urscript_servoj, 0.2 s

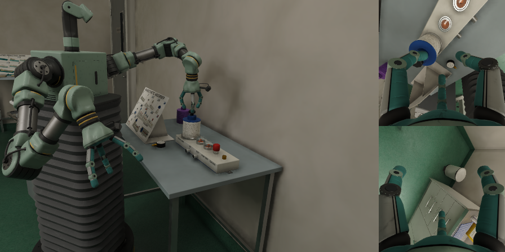R joints 28 34 0 124 102 -152 118, 504 -350 189, 53 0 -85, 70 -56 44, 142, tips 0 -82 147, 71 41 147, -71 41 147. L joints 119 45 -124 101 -108 99 -44, 490 318 249, -3 16 -99, 46 -87 -16, 64, tips 0 40 147, 34 -20 146, -35 -20 147. Torso joints 404. Base. Camera 951 -920 547, -34 89 -29, 93 37 5
servoj([0.4951, 0.5990, 0.0086, 2.1689, 1.7763, -2.6535, 2.0585]) # right
rq_move(0) # right
set_thumb([0.000, -0.082, 0.147]) # right
set_index([0.071, 0.041, 0.147]) # right
set_middle([-0.071, 0.041, 0.147]) # right
servoj([2.0822, 0.7941, -2.1632, 1.7704, -1.8865, 1.7360, -0.7723]) # left
rq_move(141) # left
set_thumb([0.000, 0.040, 0.147]) # left
set_index([0.034, -0.020, 0.146]) # left
set_middle([-0.035, -0.020, 0.147]) # left
set_torso([0.404])
set_base([0.000, 0.000, 0.0000])

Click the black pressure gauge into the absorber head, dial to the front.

servoj([0.4940, 0.5972, 0.0122, 2.1667, 1.7747, -2.6531, 2.0538]) # right
servoj([2.0811, 0.7913, -2.1623, 1.7692, -1.8860, 1.7361, -0.7711]) # left
rq_move(140) # left
set_thumb([0.000, 0.040, 0.146]) # left
set_index([0.035, -0.020, 0.146]) # left
set_middle([-0.036, -0.020, 0.146]) # left
set_base([0.001, -0.002, 0.0016])
